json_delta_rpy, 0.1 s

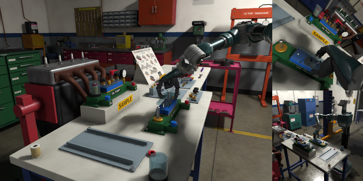R 505 -215 100, -1 3 -100, 100 1 -1, 51, tips 15 13 125, 24 79 125, 6 79 125, -10 42 56, -22 41 51. Base. Camera 268 651 392, 41 -87 -28, -91 -42 -1

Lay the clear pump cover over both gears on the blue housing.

{"arm": {"position": {"x": 0.3, "y": -0.1, "z": -5.6}, "grip": 0.38}}
